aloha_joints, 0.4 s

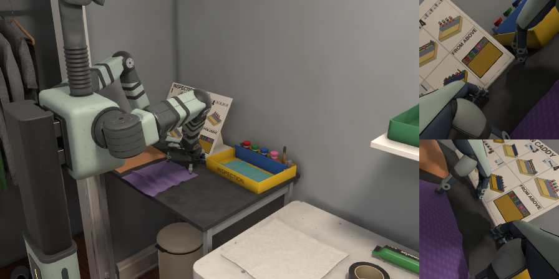R joints 99 -7 39 79 14 18 -31, 548 97 15, 6 12 -99, 84 53 11, 81, tips 14 -10 103, 18 89 104, 3 89 106, -11 90 102. L joints 113 14 0 103 -12 31 -16, 551 229 17, 12 -11 -99, -99 0 -12, 81, tips 13 10 103, 18 -88 105, 3 -89 106, -11 -90 102. Torso joints 780. Base. Camera -386 -1096 757, 60 70 -38, 76 -65 0
[1.976, 0.252, 0.008, 1.791, -0.202, 0.546, -0.282, 1.00, 0.013, 0.010, 0.103, 0.018, -0.088, 0.105, 0.003, -0.089, 0.106, -0.011, -0.090, 0.102, 1.725, -0.121, 0.683, 1.371, 0.240, 0.311, -0.543, 1.00, 0.014, -0.010, 0.103, 0.018, 0.089, 0.104, 0.003, 0.089, 0.106, -0.011, 0.090, 0.102, 0.780, 0.000, 0.000, 0.000]

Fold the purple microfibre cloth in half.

[1.964, 0.247, 0.015, 1.746, -0.193, 0.518, -0.269, 1.00, 0.013, 0.007, 0.105, 0.018, -0.090, 0.105, 0.003, -0.089, 0.106, -0.010, -0.090, 0.102, 1.714, -0.127, 0.679, 1.346, 0.232, 0.304, -0.550, 1.00, 0.011, -0.006, 0.103, 0.018, 0.089, 0.105, 0.003, 0.089, 0.106, -0.011, 0.090, 0.102, 0.780, 0.000, 0.000, 0.000]
